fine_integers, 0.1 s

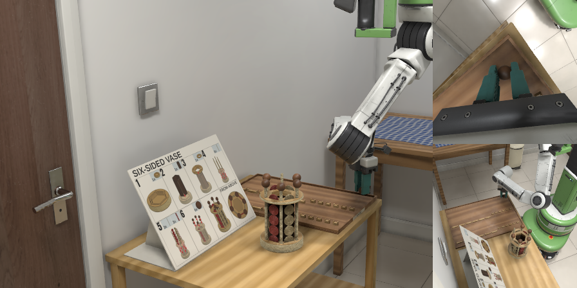R 513 -106 44, 0 0 -100, -81 58 0, 23. Base. Camera 29 1780 774, 47 -84 -28, -88 -48 -3
51277,-10606,4354,14313,-27943,58,2306,0,0,0

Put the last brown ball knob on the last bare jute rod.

51929,-8452,7866,15518,-27299,63,2057,1,21,-1
